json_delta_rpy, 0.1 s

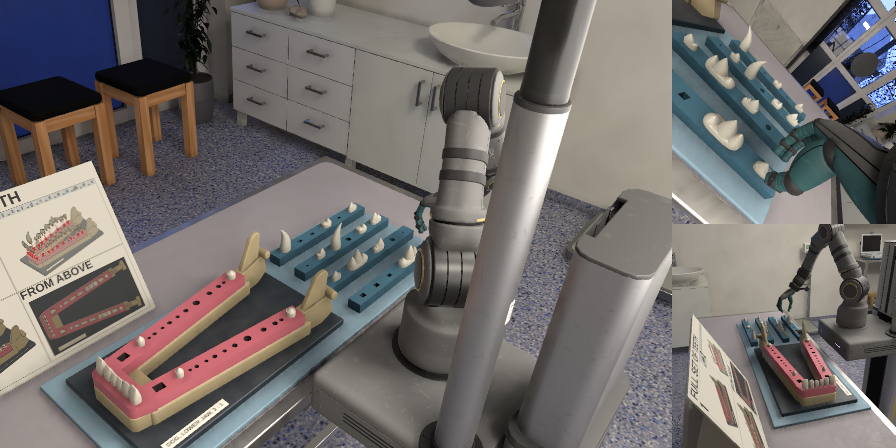R 270 -320 883, 0 0 -100, 100 0 0, 23, tips 13 22 104, 20 57 105, 5 57 105. Base. Camera -247 708 1608, 51 -67 -54, -77 -64 7

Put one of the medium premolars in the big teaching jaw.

{"arm": {"position": {"x": 0.2, "y": 0.0, "z": -6.6}}}
